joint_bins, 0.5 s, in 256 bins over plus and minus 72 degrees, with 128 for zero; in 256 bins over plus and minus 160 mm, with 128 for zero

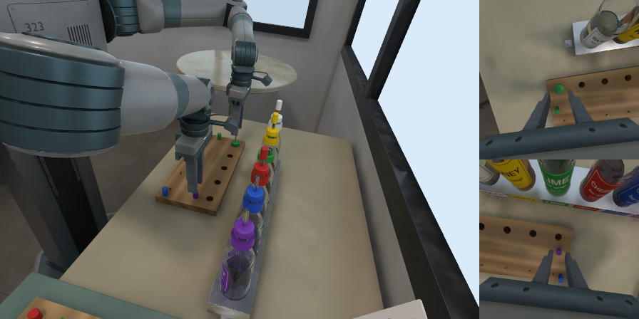R joints 95 11 -110 115 -93 71 -85, 457 26 74, 0 0 -100, 15 -99 0, 30. L joints 93 66 -106 130 83 -79 73, 446 336 94, 0 0 -100, 15 -99 0, 45. Torso joints 703. Base. Camera 735 -447 559, -26 77 -59, 92 38 9

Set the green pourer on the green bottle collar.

127 127 125 127 127 126 128 0 129 128 128 128 129 128 128 90 126 128 128 128
